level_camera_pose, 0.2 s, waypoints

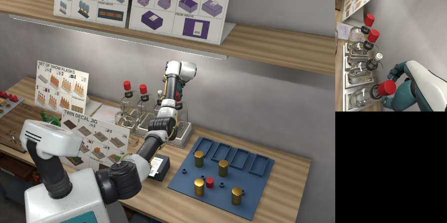R -31 1019 1332, 0 100 0, -40 0 92, 43, tips 15 18 124, 24 76 125, 6 76 125, -10 40 66, -21 40 59. Base. Camera 1328, -5 65 76, 100 8 0
R492755583500600500460500592043t500500500i500500500m500500500r500500500l500500500 B500500500

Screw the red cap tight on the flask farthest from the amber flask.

Ri500501500
